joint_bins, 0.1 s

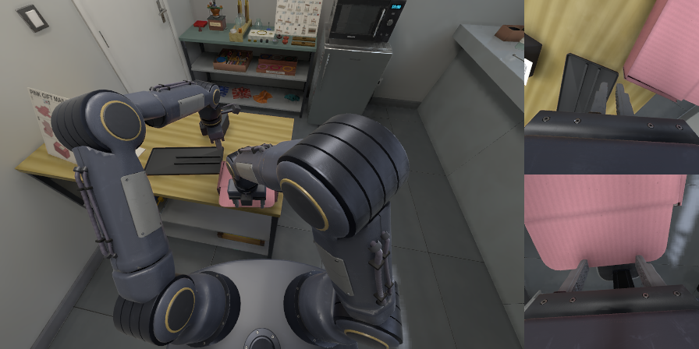R joints -68 46 -33 108 10 46 34, 348 43 122, 1 -1 -100, -4 -100 1, 75. L joints -10 43 -1 74 -23 64 -54, 579 168 170, 7 1 -100, -95 -31 -7, 13. Torso joints 554. Base. Head 0 54. Camera 46 1 718, 58 0 -81, 0 -100 0

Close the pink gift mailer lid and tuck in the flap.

128 128 128 128 128 128 128 174 126 136 132 120 123 127 113 23 128 128 128 128 128 128
